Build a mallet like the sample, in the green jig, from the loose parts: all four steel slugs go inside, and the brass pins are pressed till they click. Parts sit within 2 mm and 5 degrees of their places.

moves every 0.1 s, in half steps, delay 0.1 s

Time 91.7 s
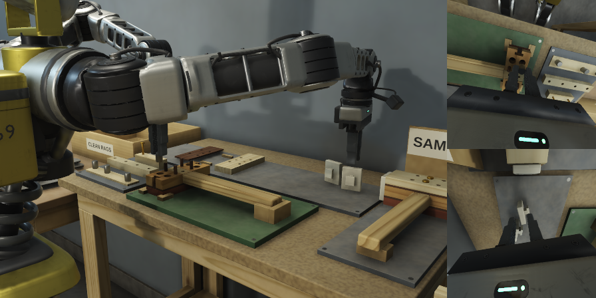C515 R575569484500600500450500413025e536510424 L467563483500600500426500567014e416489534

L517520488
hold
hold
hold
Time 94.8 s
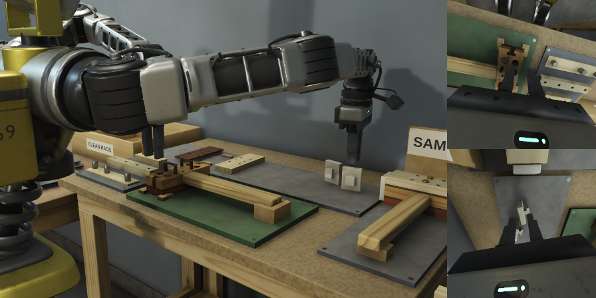C515 R575569484500600500450500413025e536510424 L459565489500600500426500567026e412490536

L422520558
L442522543
L459518530
L480510515
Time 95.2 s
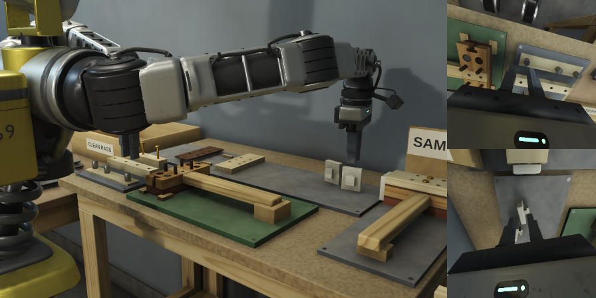C515 R575569484500600500450500413025e536510424 L444569500500600500426501567026e391494543

L493502506
hold
hold
L500522500
L500542500
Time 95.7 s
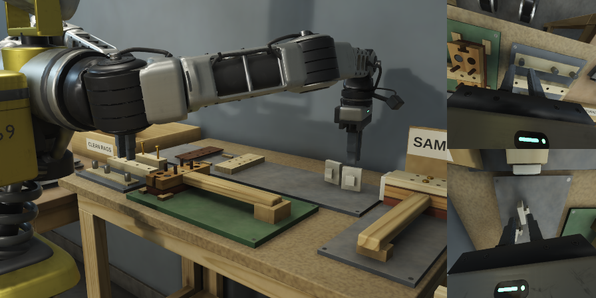C515 R575569484500600500450500413025e536510424 L443570501500600500426500567026e388495544

L500550500
L500542500e517516501
L500526500
hold
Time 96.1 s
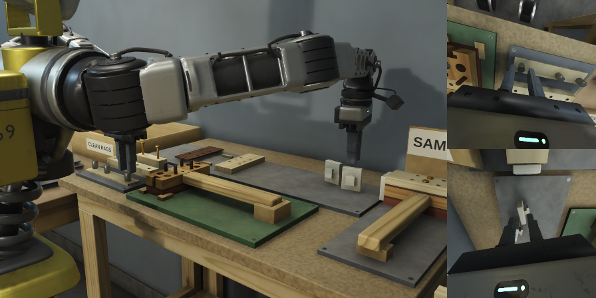C515 R575569484500600500450500413025e536510424 L442579501500600500426500567026e391499545

hold
hold
L500498500500500500474
hold
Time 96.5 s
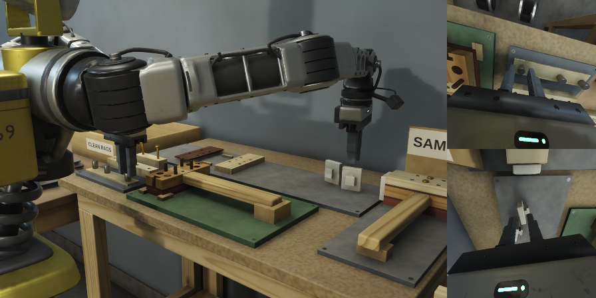C515 R575569484500600500450500413025e536510424 L442580501500600500426500567023e391500545

L500500500
hold
L504490497
L510470494
L529454481
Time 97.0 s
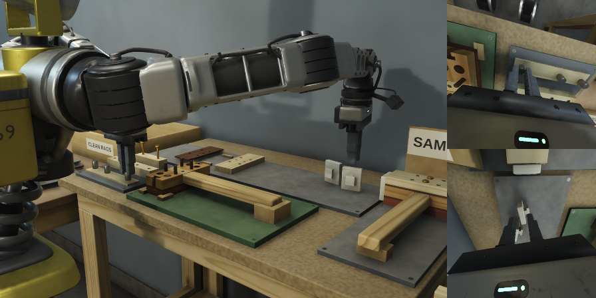C515 R575569484500600500450500413025e536510424 L443578501500600500426500567014e391499545

L554446461
L571450447
L578460444e592470464
L570478449
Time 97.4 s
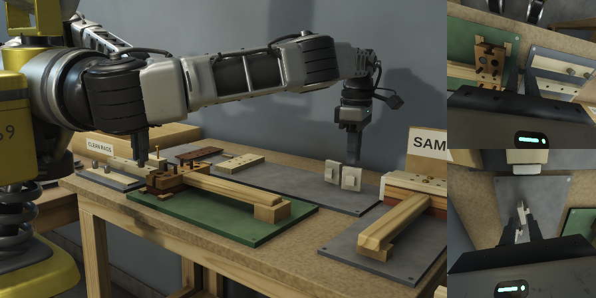C515 R575569484500600500450500413025e536510424 L455568492500600500426500567014e402493541

L555496459
L534506474
hold
hold
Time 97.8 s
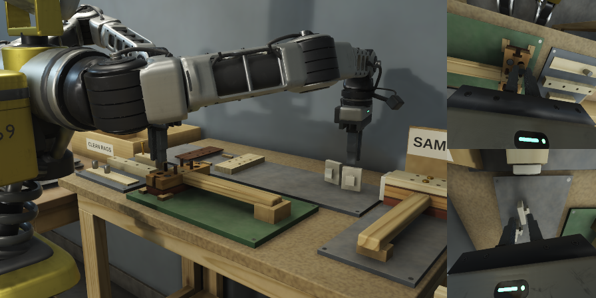C515 R575569484500600500450500413025e536510424 L465567485500600500426500567014e416491535

hold
L500500500
hold
L499504502
L498510504
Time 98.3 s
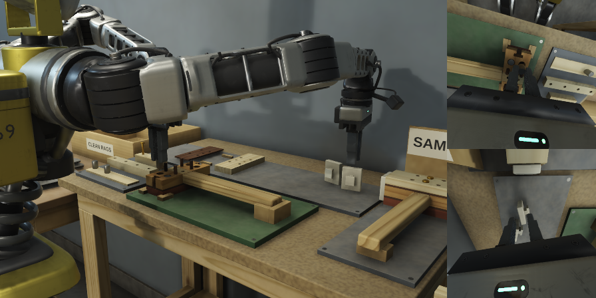C515 R575569484500600500450500413025e536510424 L465567485500600500426500567014e417492534

L499514502
L500516500
L502514501
L500514500
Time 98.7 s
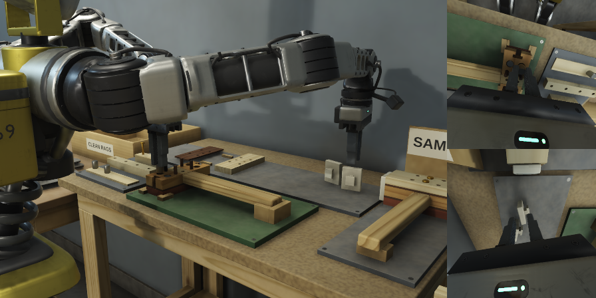C515 R575569484500600500450500413025e536510424 L465570485500600500426500567014e417493535

L500516500
L500518500
L500514500
L500510500
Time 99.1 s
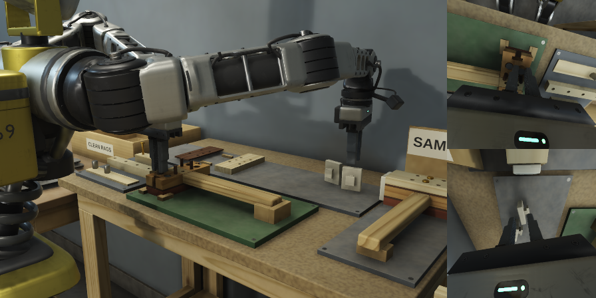C515 R575569484500600500450500413025e536510424 L465573485500600500426500567014e418495535

hold
hold
hold
L500500500500500500512
hold
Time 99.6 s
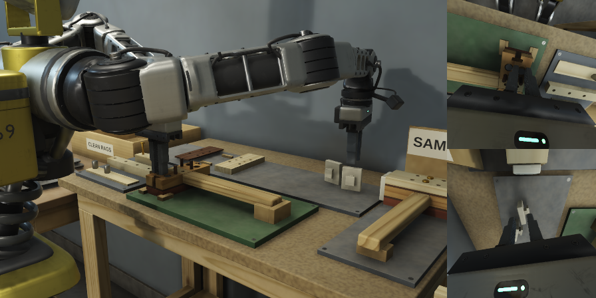C515 R575569484500600500450500413025e536510424 L465574485500600500426500567014e418496535

hold
hold
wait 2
L500474500
L493452506
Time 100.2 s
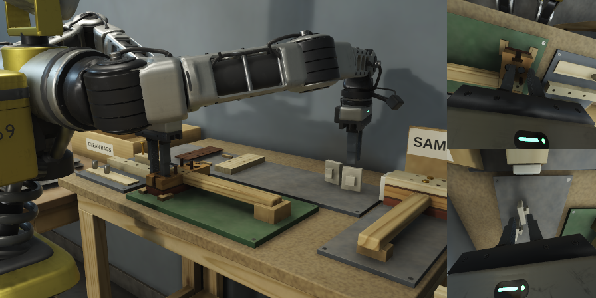C515 R575569484500600500450500413025e536510424 L465574485500600500426500567026e418496535

L467450527e445470514
L438464551e412478527
L421478564
L415492568
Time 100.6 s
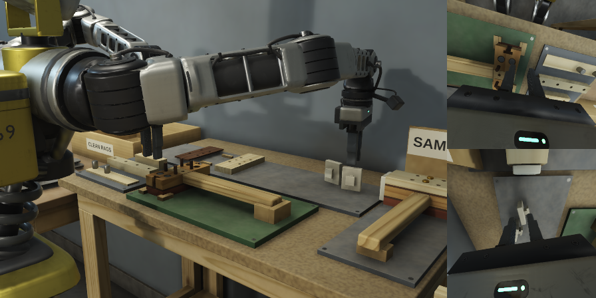C515 R575569484500600500450500413025e536510424 L458565491500600500426500567026e407491538

L416504571
L416512571
L417520569e377536502
L421522564e380538492
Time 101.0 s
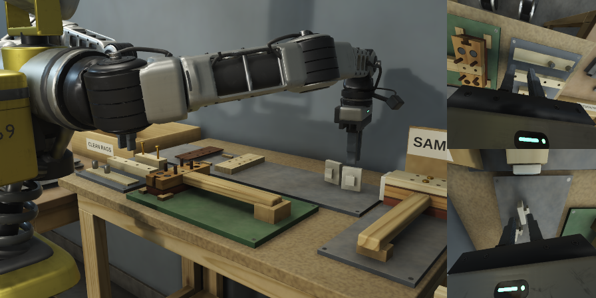C515 R575569484500600500450500413025e536510424 L440565506500600499426501567026e381495544

L435522553e405534486
L453518538
L477510520
hold
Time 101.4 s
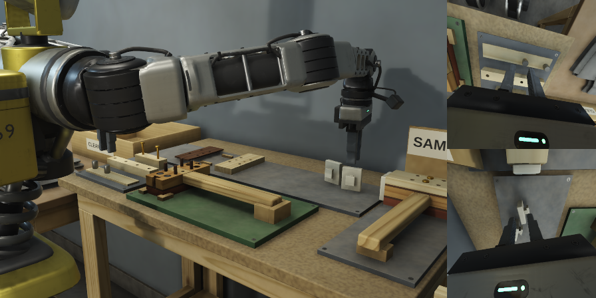C515 R575569484500600500450500413025e536509424 L427569517500600499426501567026e360503542

hold
L500500500
L500504500
L500520500
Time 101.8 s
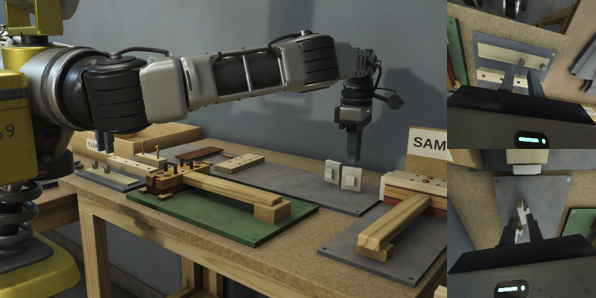C515 R575569484500600500450500413025e536510424 L426570518500600500426500567026e358503541

L502538501
L502548501
L500544500
L500526500
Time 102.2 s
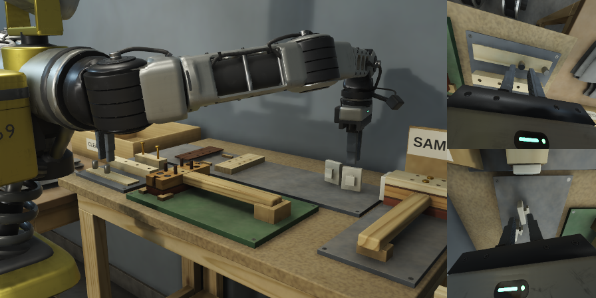C515 R575569484500600500450500413025e536510424 L426577518500600500426500567026e360506542

hold
L500500500
hold
L500500500500500500474
hold
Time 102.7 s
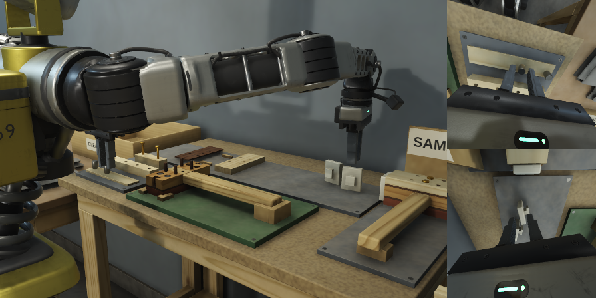C515 R575569484500600500450500413025e536510424 L426580518500600500426500567026e361507543

L500500500
hold
L500496500
L505482498
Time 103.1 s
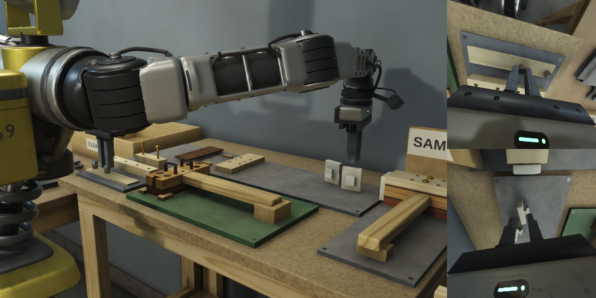C515 R575569484500600500450500413025e536510424 L426580518500600500426500567014e361507543

L518466495
L549460486e557464509
L581462479e598458513
L596468475e613462509
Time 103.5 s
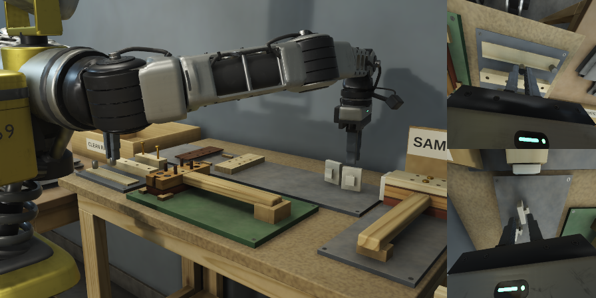C515 R575569484500600500450500413025e536510424 L433573516500600500426500567014e366503544

L597472473e608468500
L595472472
L595472472
L592474473
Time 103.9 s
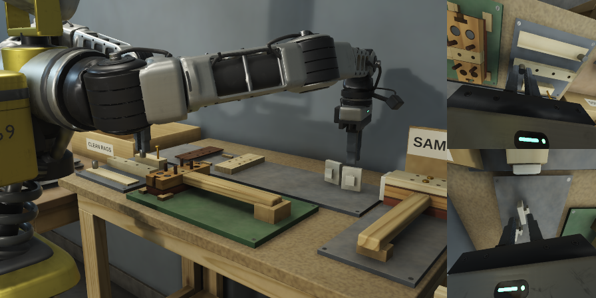C515 R575569484500600500450500413025e536510424 L451568511499600500426500567014e389496544

L592474473
L592484473
L589496476e582496468
L563516483
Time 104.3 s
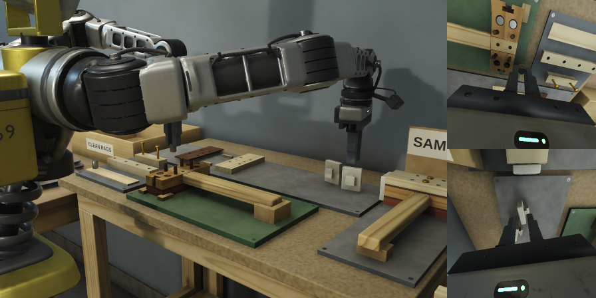C515 R575569484500600500450500413025e536510424 L473563504499600500426500567014e409494539

L537526491
L514522498
hold
hold
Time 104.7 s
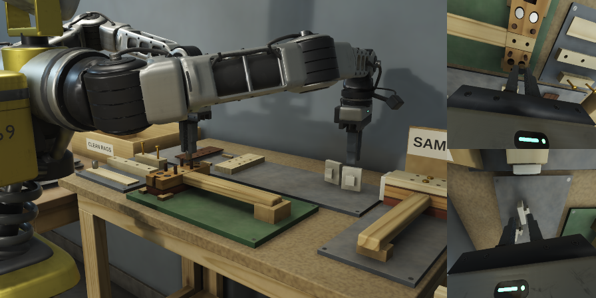C515 R575569484500600500450500413025e536510424 L480567502500600500426500567014e418496535

L498500499
hold
L500506500
L501510503
L501514503
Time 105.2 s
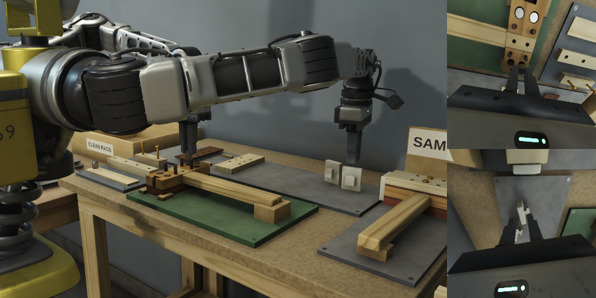C515 R575569484500600500450500413025e536510424 L480568502500600500426500567014e418496535

L500514500
L500514500
L500514500
L500516500
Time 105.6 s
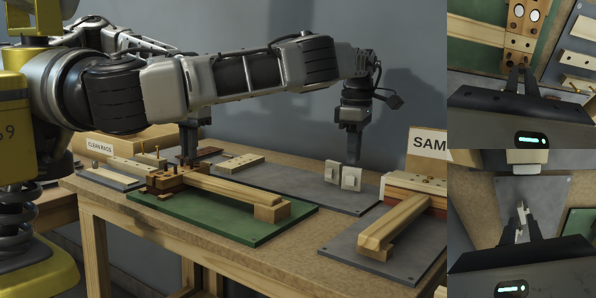C515 R575569484500600500450500413025e536510424 L480570502500600500426500567014e419498535

L499518497
L498516499
L500510500
hold
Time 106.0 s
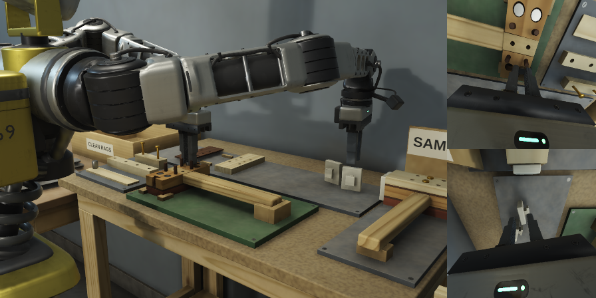C515 R575569484500600500450500413025e536510424 L480574502500600500426500567014e419499536

hold
L500500500
hold
L500500500500500500512
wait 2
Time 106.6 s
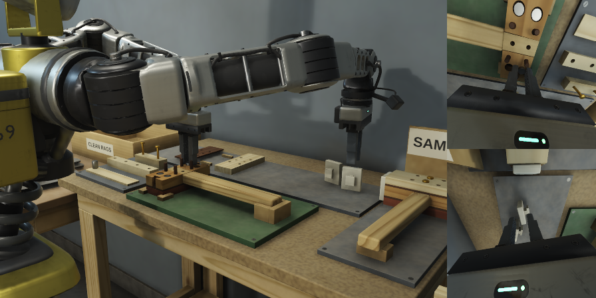C515 R575569484500600500450500413025e536510424 L480574502500600500426500567026e420500536

hold
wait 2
L500478500
L494456504
L465450514
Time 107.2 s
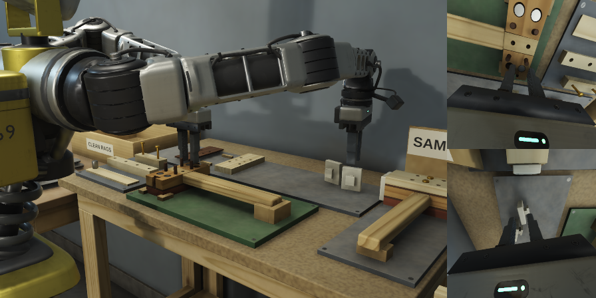C515 R575569484500600500450500413025e536510424 L480571502500600500426500567026e419499536

L433458526
L412472536e407480529
L404486539e399488525
L401496537
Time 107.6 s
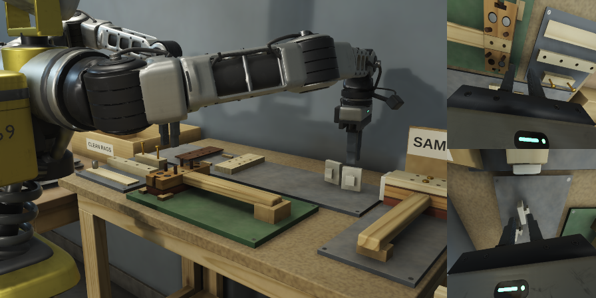C515 R575569484500600500450500413025e536510424 L468564507500600500426500567026e406494540

L401500537
L402504540
L402508540
L402512538e384526492
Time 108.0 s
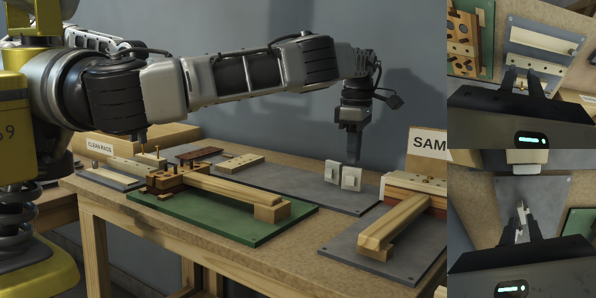C515 R575569484500600500450500413025e536510424 L445564516501600500426501567026e382496544

L402516538e385530481
L405520537
L408522536
L426520529
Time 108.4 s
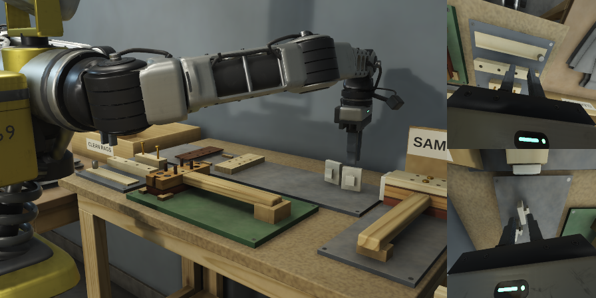C515 R575569484500600500450500413025e536510424 L424567524501600499426501567026e357503541

L449516520
L473508510
hold
hold
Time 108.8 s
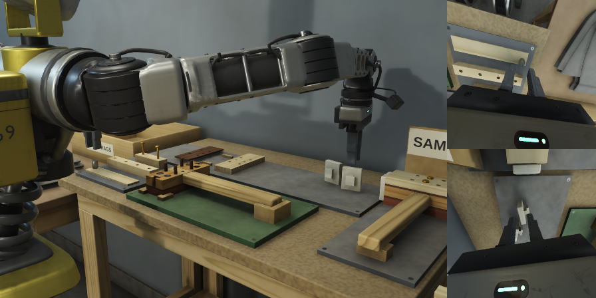C515 R575569484500600500450500413025e536510424 L415570528500600499426500567026e343511535

hold
L499520502
L499542502
L500550500
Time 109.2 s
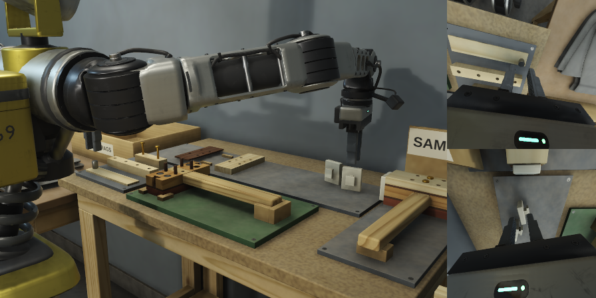C515 R575569484500600500450500413025e536510424 L415573528500600500426500567026e343511535

L502542501
L500526500
hold
hold
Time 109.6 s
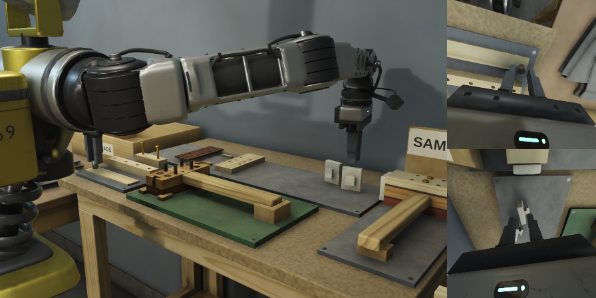C515 R575569484500600500450500413025e536510424 L415580528500600500426500567026e344513536

hold
L500500500500500500474
hold
hold
hold
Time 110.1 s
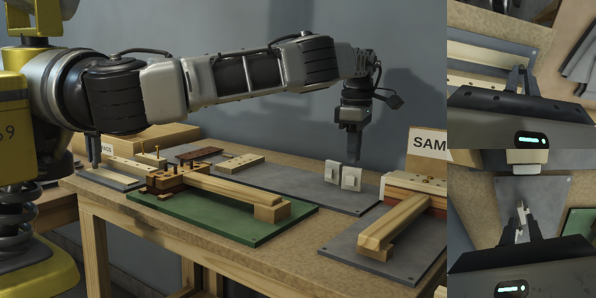C515 R575569484500600500450500413025e536510424 L415580528500600500426500567014e344513536

L503496499
L508480497
L519464493
L555462477e563458530
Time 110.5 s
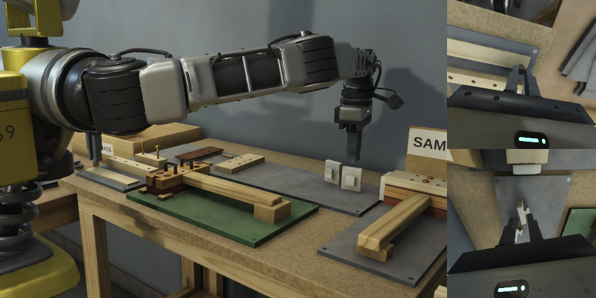C515 R575569484500600500450500413025e536510424 L416577528500600500426500567014e345513536

L591464461e612440544
L606470453e631442540
L604474454e628456525
L600476457e623464512
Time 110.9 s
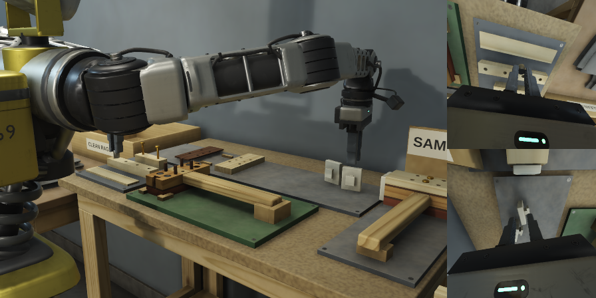C515 R575569484500600500450500414025e536510424 L434570520499600500426499567014e365502543

L602476458e619470501
L603476456e614476492
L600476457501500498500e610480483
L598478456e605480474
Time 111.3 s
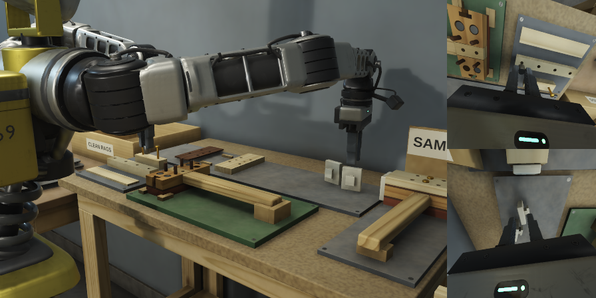C515 R575569484500600500450500413025e536510424 L456565510499600500426500567014e391495543

L600480457
L600490457
L595502459
L572520470
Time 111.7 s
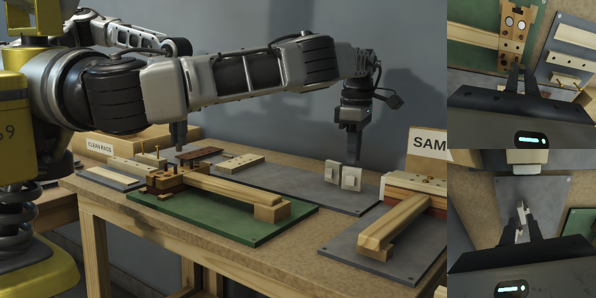C515 R575569484500600500450500413025e536510424 L477562501499600500426499567014e413493537

L543532483
L518526495
L504510500
hold
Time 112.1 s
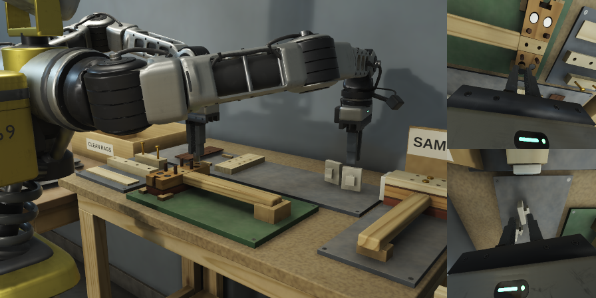C515 R575569484500600500450500413025e536510424 L485567497500600500426500567014e424496532

hold
L499504502
L499510502
L499514502
L500516500
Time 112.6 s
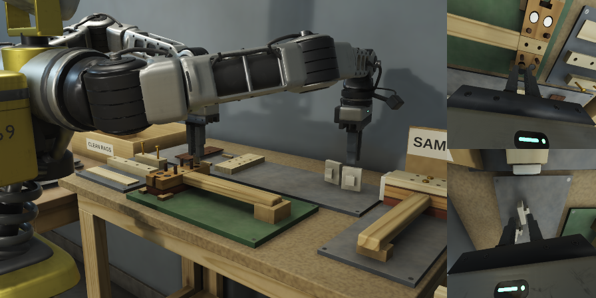C515 R575569484500600500450500413025e536510424 L485567498500600500426500567014e424497532

L500514500
L500514500
L500516500
L498518499
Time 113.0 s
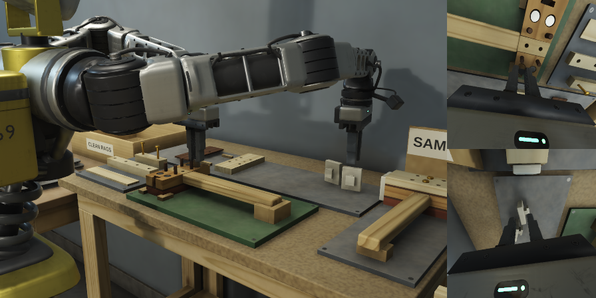C515 R575569484500600500450500413025e536510424 L485571498500600500426500567014e424499532

L500514500
L500508500
L500504500
hold
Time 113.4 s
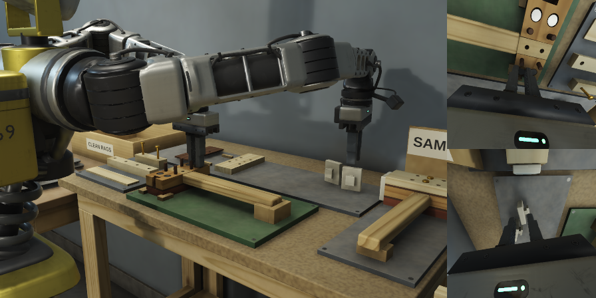C515 R575569484500600500450500413025e536510424 L485574498500600500426500567014e425500533

hold
hold
L500500500500500500512
hold
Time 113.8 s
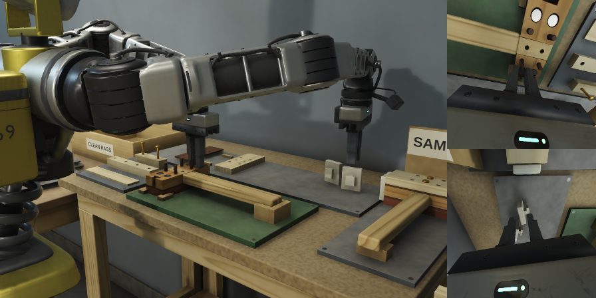C515 R575569484500600500450500413025e536510424 L485574498500600500426500567016e425500533

hold
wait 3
R500512500 L500478500500500500540
R498526499 L499456506500500500540e490472498
R499532497 L501446536500500500530
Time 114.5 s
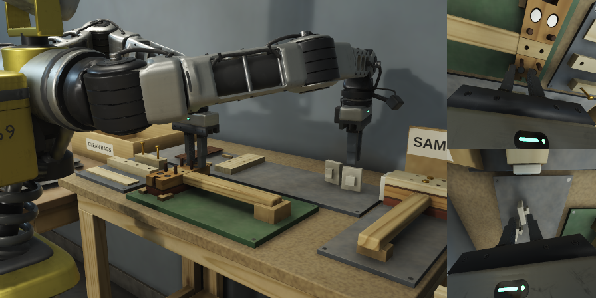C515 R575570484500600500450500413025e536510424 L485573498500600500426500567037e424500533

R501528498 L498454570
R500516500 L498468592
L497480600
L497486605
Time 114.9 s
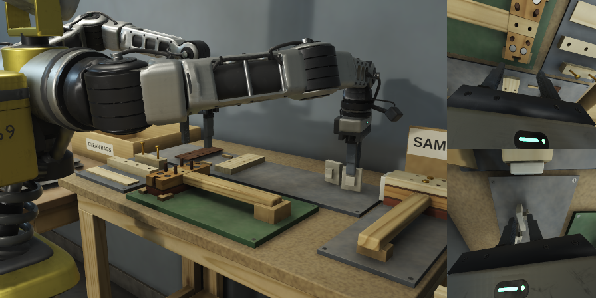C515 R575575484500600500450500413025e536513424 L485563510500600500426500567067e418496535

L497490605
L496496607
L499500606
L497506605
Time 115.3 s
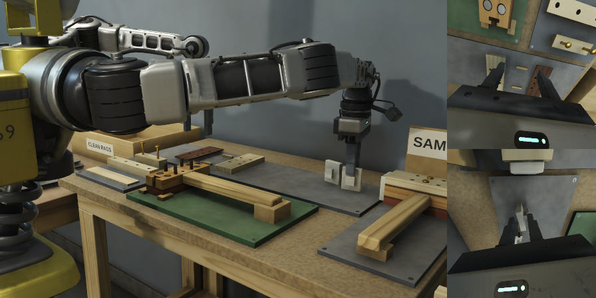C515 R575575484500600500450500413025e536513424 L484561532500600500426500567067e413499539

L497510605500498500500
L497512605
L498514598
L499514577
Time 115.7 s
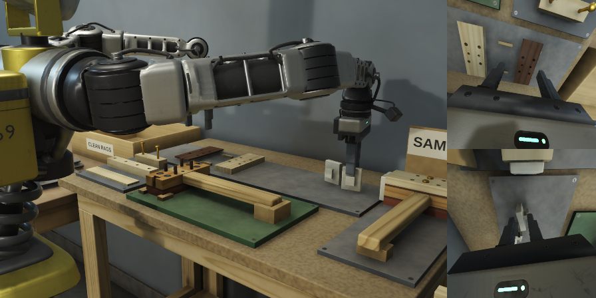C515 R575575484500600500450500413025e536513424 L484562555500600499425500566067e413503540

L500512555
L501506527
L500502509
R500500500
